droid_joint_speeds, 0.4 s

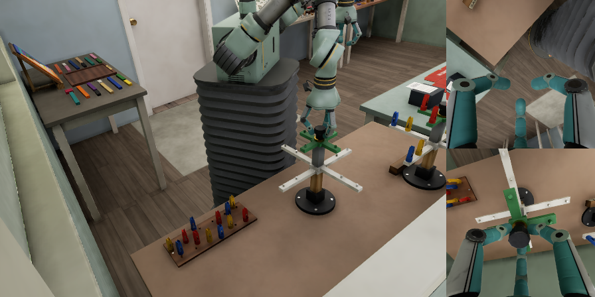R joints 139 -16 143 127 47 48 78, 377 -309 295, 0 0 -100, 96 28 0, 29, tips 0 -25 147, 18 10 146, -18 13 146. L joints 124 44 -96 127 -95 109 -88, 350 178 414, 0 0 -100, -70 -71 0, 38, tips 0 27 132, 23 -13 132, -23 -13 132. Torso joints 416. Base. Camera 528 -1191 829, -41 72 -55, 90 43 -10

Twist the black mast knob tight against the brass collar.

[0.00, 0.00, -0.01, 0.01, 0.01, 0.00, 1.83, 0.90, 0.000, 0.008, -0.007, -0.010, -0.004, -0.009, 0.008, -0.007, -0.010, 0.00, 0.00, 0.00, 0.00, 0.00, 0.00, 0.00, 0.74, 0.000, 0.000, 0.000, 0.000, 0.000, 0.000, 0.000, 0.000, 0.000, -0.002, 0.000, 0.000, 0.000]
